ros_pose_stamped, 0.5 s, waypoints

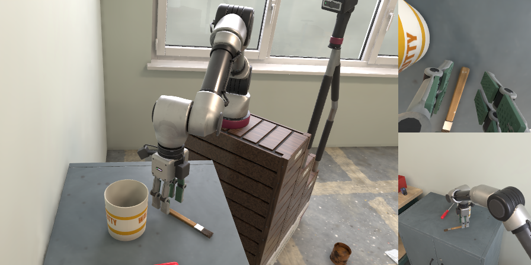R 911 111 940, -1 0 -100, -100 0 1, 45. Camera 1455 523 1536, -74 -46 -50, -57 81 10
pose: {position: {x: 0.9106, y: 0.1106, z: 0.9400}, orientation: {x: 0.708, y: -0.706, z: -0.004, w: 0.003}}
gripper: {position: 0.0451}

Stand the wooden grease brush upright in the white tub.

pose: {position: {x: 0.9096, y: 0.1107, z: 0.9140}, orientation: {x: 0.708, y: -0.706, z: -0.004, w: 0.003}}
